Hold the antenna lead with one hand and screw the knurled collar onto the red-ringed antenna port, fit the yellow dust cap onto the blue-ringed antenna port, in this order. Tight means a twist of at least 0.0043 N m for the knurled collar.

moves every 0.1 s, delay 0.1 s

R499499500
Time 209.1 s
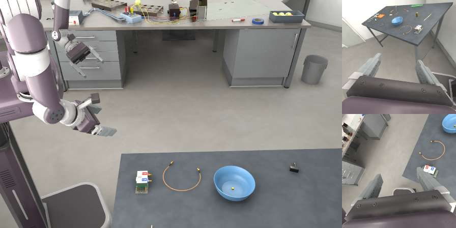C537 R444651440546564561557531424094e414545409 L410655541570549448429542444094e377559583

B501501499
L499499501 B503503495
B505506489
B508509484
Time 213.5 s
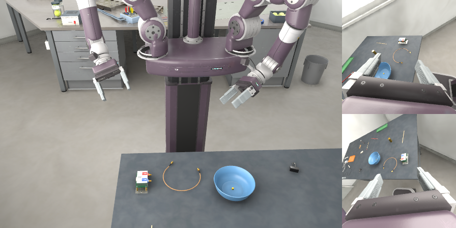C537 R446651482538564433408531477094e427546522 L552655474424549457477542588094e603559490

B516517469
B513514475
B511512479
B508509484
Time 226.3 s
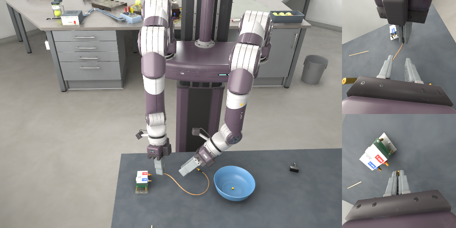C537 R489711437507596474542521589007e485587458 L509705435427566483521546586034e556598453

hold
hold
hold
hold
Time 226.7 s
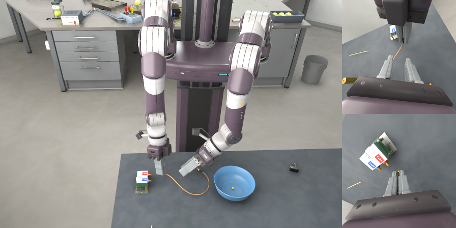C537 R489711437507596474541521589007e485587457 L509705435427566483521546586034e556598453

R501499501 L501499501
hold
L501499501
hold
L501499501
hold
L499501500499501500497
L495503499499502500496
L491505497498503499500
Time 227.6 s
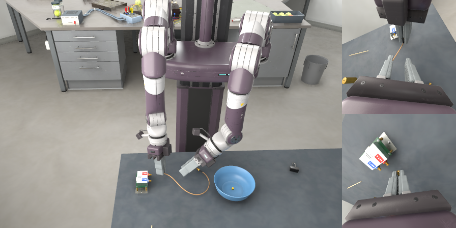C537 R489711437507596474541521589007e485587457 L510705435427566483522546586034e556599453

L487508494498504499500
L485511494498505499500
L485511495498504499500
L487510497
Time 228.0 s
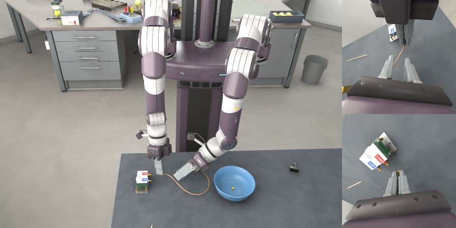C537 R489711437507596474541521589007e485587457 L505709433427566486527548584030e553603453

R501499501 L490508499
L495504500
L498501501
hold
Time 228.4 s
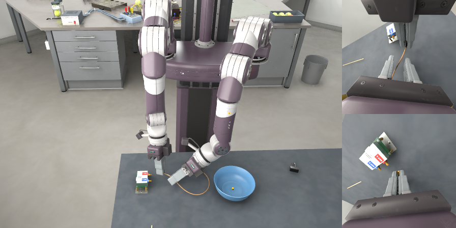C537 R489711437507596474541521589007e485587457 L499714431427567487530548582030e550608454

hold
L501499500500500500497
L501499500500500500496
L501499501500500500497
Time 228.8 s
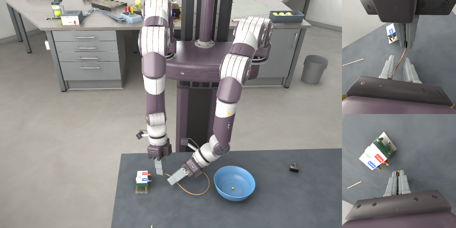C537 R489711437507596474541521589007e485587457 L499714431427567487530548582027e550608454

hold
L500499501499500500497
hold
L501499501500500500497
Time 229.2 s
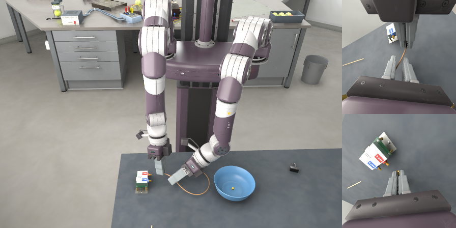C537 R489711437507596474541521589007e485587457 L499714431427567487530549582021e549608454

L501499501
L500499501500500500497
hold
L501499501500500501497
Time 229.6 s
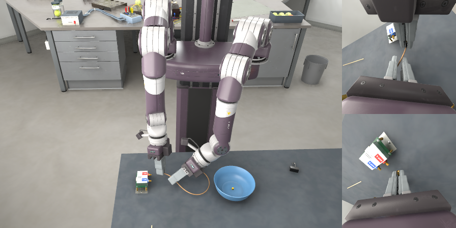C537 R489711437507596474541521589007e485587457 L499714431427567487530549582015e549608454

hold
L501499500500500500497
hold
L500499501500500500497
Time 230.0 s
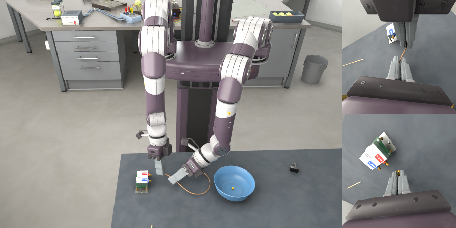C537 R489711437507596474541521589007e485587457 L499714431427567487529549582008e550608454

hold
hold
hold
hold
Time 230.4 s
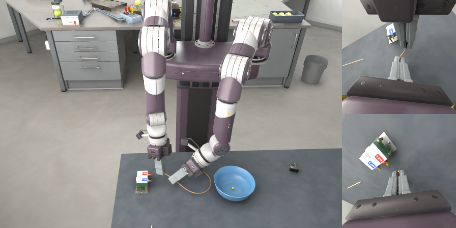C537 R489711437507596474542521589007e485587457 L499714431427567487530549582003e550608454

hold
R500499501500496500500 L501499502500498500500
R499500500500491500500 L501500503501497500500
R497500500500487500500 L501500505501495500500
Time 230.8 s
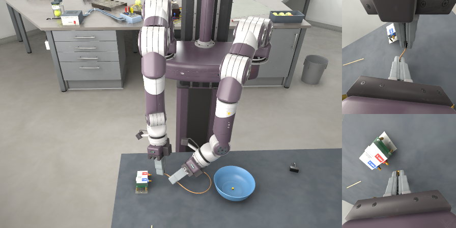C537 R489711437508596474539521590007e485587457 L499714431427567486528548583003e549608454

R496500499500483500500 L501500508502493499500
R496501500500482500500 L500500509502493499500
R496501500500482500500 L499501509502493500500
R495500500500483500500 L498501510502493500500
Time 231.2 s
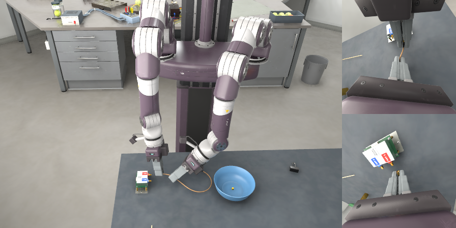C537 R488712436513596476520521596007e480587456 L499714433429568482522546586003e547607456

R495500500500486499500 L497500509501494499500
R495500500500492499500 L496499506
R497499501 L496499503500499500500
R499499501
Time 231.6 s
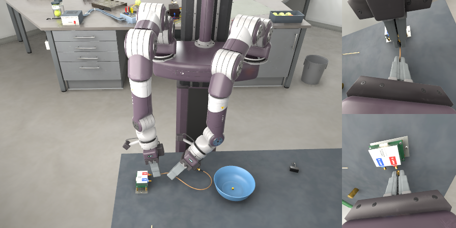C537 R485712436519596481497520598007e475588455 L498715437431569477514544589003e543606459

R500499500499500501500
R501499500
R501499501500500500500
hold
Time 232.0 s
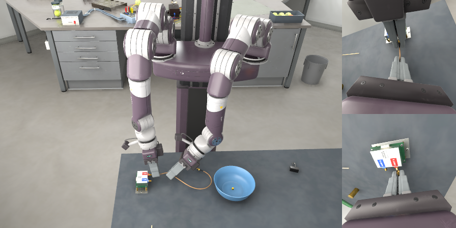C537 R485712436518596480496521598007e475588455 L497715437431569477514544589003e543606459

hold
hold
hold
hold
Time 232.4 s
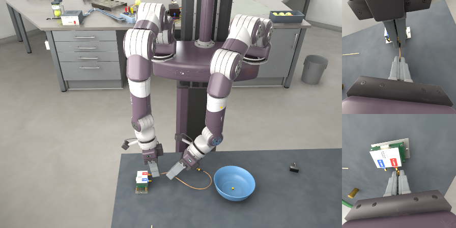C537 R484712436519596480496521598007e475588455 L497715437431569477514544589003e543606459

hold
hold
hold
R499499500 L500499501
R497499500 L498499501
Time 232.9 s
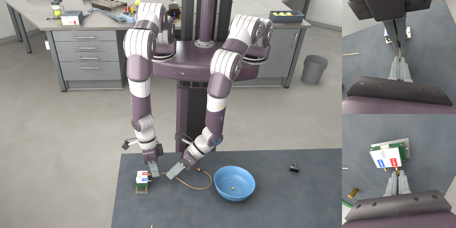C537 R484712436519596480496521598007e475588455 L497715437431569477514544589003e543606459

R497499500 L498499501
R498499501 L498499501
R498499501 L498499501
L499499501
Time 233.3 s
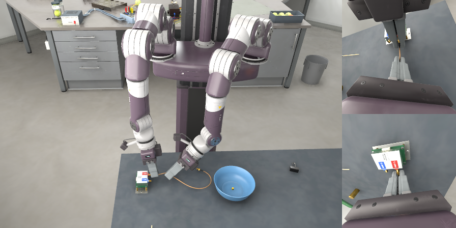C537 R483712435519596480496521598007e474588455 L496715437431569477514544589003e542606460

R499498501 L500499501
R499499501499500500500
R499499501492500500500
R500499501485500500500
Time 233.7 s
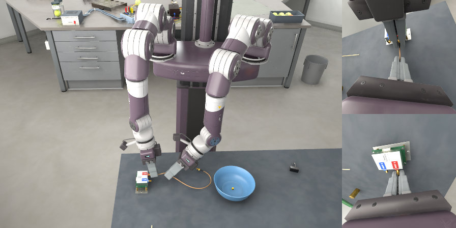C537 R483712435519596478496523597007e473588455 L495715437431569477514544589003e542606460

R500499501482500501500
R500499501483500501500
R501499501483501500500
R501498501484501500500
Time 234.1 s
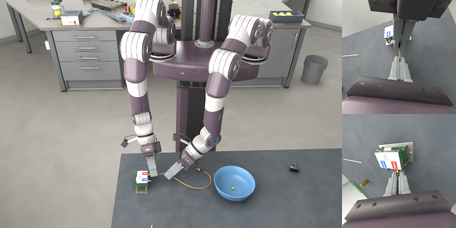C537 R483712435520586453497549587007e471593461 L495715437431569477514544589003e542606460

R501498501491500500500
hold
hold
R501499501500500501500
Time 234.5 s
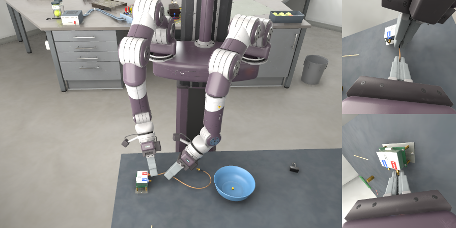C537 R483712435520580443497559581007e469598464 L495715437431569477514544589003e542606460

hold
hold
R501498501500500500506
hold
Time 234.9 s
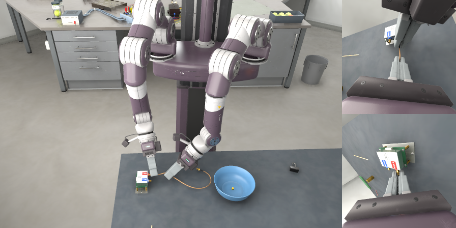C537 R483712435520580443497559581007e470598463 L495715437431569477514544589003e542606460

hold
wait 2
R501498499
R502498496
R502501495
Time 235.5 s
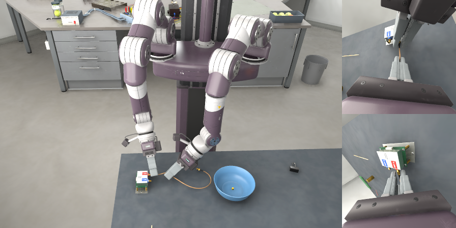C537 R483712435520580443497559581013e470597463 L495715437431569477514544589003e542606460

R501504494
R501505493
R501506494
R500505499
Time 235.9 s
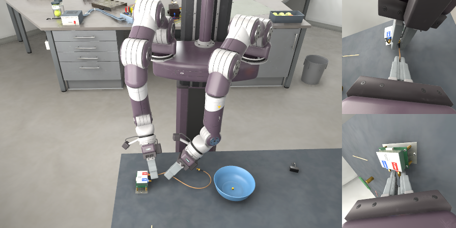C537 R483714433520580444497558581013e471599463 L495715437431569477514544589003e542606460

R500504505
R501499509 L500499501
R501494508
R501492508
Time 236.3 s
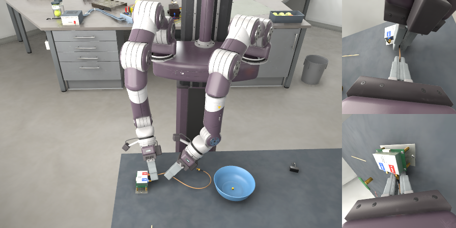C537 R483716434520580443497559581013e470601463 L495715437431569477514544589003e541606460

R501492507
R501493502
R501494496
R501499493
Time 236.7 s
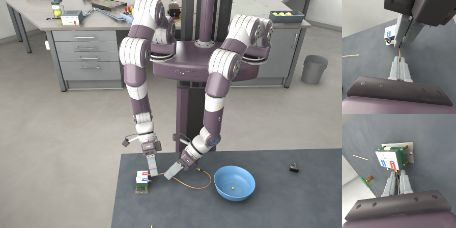C537 R483713435520580443497559581013e470598464 L495715437431569477514544589003e541606460

R501504494
R500506493
R500506494
R501505500
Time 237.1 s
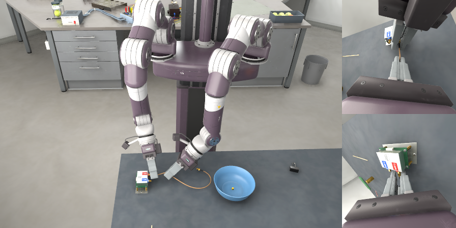C537 R483714433520580443497558581013e471599463 L495715437431569477514544589003e541606460

R501504506
R501499508
R501494508
R501492508
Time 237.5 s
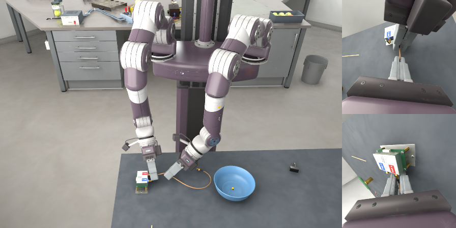C537 R483716433520580443497559581013e470601463 L495715437431569477514544589003e541606460

R501493507
R501493502
R501494496
R501498493
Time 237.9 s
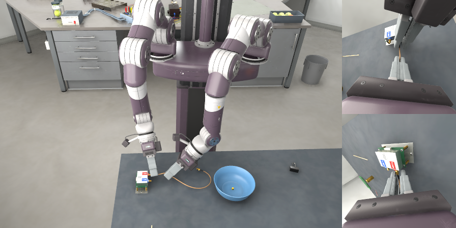C537 R483713435520580443497559581013e470598464 L495715437431569477514544589003e541606460

R501504494
R500506493
R500506494
R501505499
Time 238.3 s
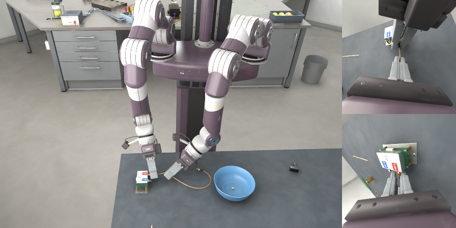C537 R483714433520580443497558581013e470599463 L495715437431569477514544589003e541606460

R501504505
R501500508
R501494508
R501492509
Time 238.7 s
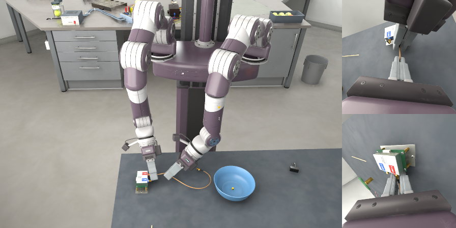C537 R483716433520580443497559581013e470601463 L495715437431569477514544589003e541607460

R501492508
R501492503
R501493497
R501498493
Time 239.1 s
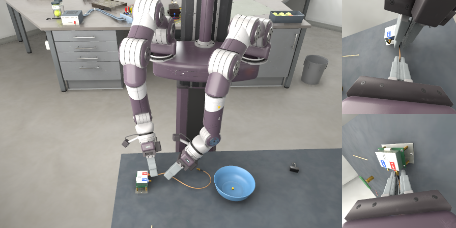C537 R483713435520580443497559581013e470598464 L495715437431569477514544589003e541606460

R501504493
R500506493
R500507493
R501507498
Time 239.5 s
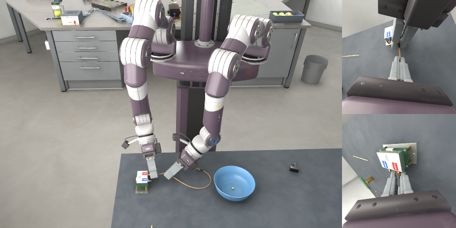C537 R483713434520580444497558581013e470599463 L495715437431569477514544589003e541607460

R501505505 L500499501
R501499509
R501493508
R501492509
